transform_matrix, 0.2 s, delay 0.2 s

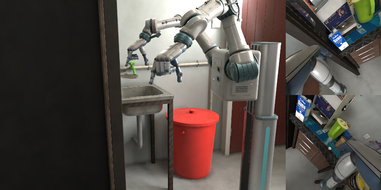R 554 0 268, 0 0 -100, 90 44 0, 65, tips 15 -10 122, 16 103 119, 6 36 87, -9 32 79, -19 32 71. L 430 437 255, 0 0 -100, -90 -44 0, 65, tips 15 10 122, 16 -103 119, 7 -36 87, -9 -32 79, -18 -32 70. Camera 486 1284 406, 3 -97 -23, -100 -2 -3
right matrix: -0.438 0.899 0.001 0.554 0.899 0.438 0.000 0.000 -0.001 0.001 -1.000 0.268; gripper: 0.065; thumb: 0.015 -0.010 0.122; index: 0.016 0.103 0.119; middle: 0.006 0.036 0.087; ring: -0.009 0.032 0.079; little: -0.019 0.032 0.071
left matrix: 0.439 -0.898 0.000 0.430 -0.898 -0.439 0.000 0.437 0.000 0.000 -1.000 0.255; gripper: 0.065; thumb: 0.015 0.010 0.122; index: 0.016 -0.103 0.119; middle: 0.007 -0.036 0.087; ring: -0.009 -0.032 0.079; little: -0.018 -0.032 0.070

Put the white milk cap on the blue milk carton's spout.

right matrix: -0.439 0.899 0.001 0.554 0.899 0.439 0.000 0.000 0.000 0.000 -1.000 0.231; index: 0.017 0.103 0.119; ring: -0.009 0.032 0.078; little: -0.018 0.032 0.071
left matrix: 0.439 -0.898 0.000 0.430 -0.898 -0.439 0.000 0.437 0.000 0.000 -1.000 0.217; little: -0.018 -0.032 0.071
